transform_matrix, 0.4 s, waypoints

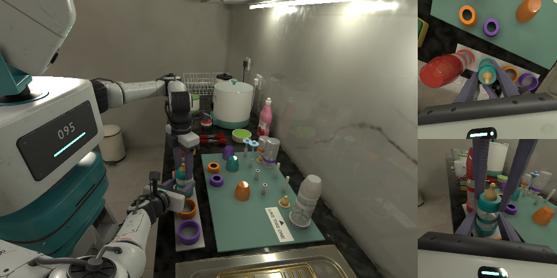R 350 208 57, 20 91 -36, 98 -22 0, 55. L 351 206 109, 0 0 -100, 72 -69 0, 54. Base. Camera 498 -359 589, -9 86 -51, 99 12 3
right matrix: 0.080 0.976 0.203 0.350 0.356 -0.218 0.909 0.208 0.931 -0.001 -0.365 0.057; gripper: 0.055
left matrix: 0.690 0.724 0.003 0.351 0.724 -0.690 0.002 0.206 0.004 0.001 -1.000 0.109; gripper: 0.054
base: 0.000 0.000 0.000

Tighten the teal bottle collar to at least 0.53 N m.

right matrix: 0.078 0.975 0.207 0.351 0.365 -0.221 0.904 0.208 0.928 0.005 -0.374 0.055; gripper: 0.045
left matrix: 0.995 0.096 0.001 0.351 0.096 -0.995 0.008 0.207 0.002 -0.008 -1.000 0.108; gripper: 0.046
base: -0.001 0.000 0.000
